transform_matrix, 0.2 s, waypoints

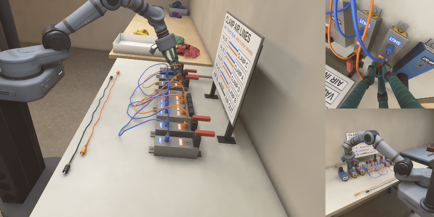R 706 288 900, 47 -14 -87, -82 30 -49, 17. Base. Camera 602 -795 1362, 3 84 -54, 100 2 10
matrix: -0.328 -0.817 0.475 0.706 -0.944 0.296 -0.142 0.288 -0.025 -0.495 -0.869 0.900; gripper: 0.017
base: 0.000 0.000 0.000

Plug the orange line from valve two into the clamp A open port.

matrix: -0.330 -0.828 0.453 0.703 -0.944 0.301 -0.138 0.287 -0.022 -0.473 -0.881 0.883; gripper: 0.000
base: 0.000 -0.001 0.000
